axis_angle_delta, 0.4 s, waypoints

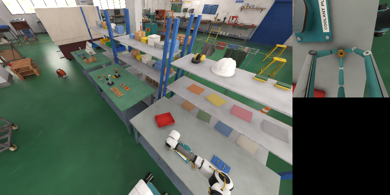R 454 139 872, 0 0 -100, -81 59 0, 23, tips 0 -18 199, 16 9 199, -16 9 199. Base. Camera 37 54 1986, 50 50 -71, 71 -71 0

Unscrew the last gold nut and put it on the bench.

position: 0.1 0.0 -0.4; rotation: -0.28 0.41 -0.87 0.2; gripper: 2.9; thumb: 0.0 -0.3 0.0; index: 0.3 0.1 0.0; middle: -0.2 0.1 0.0
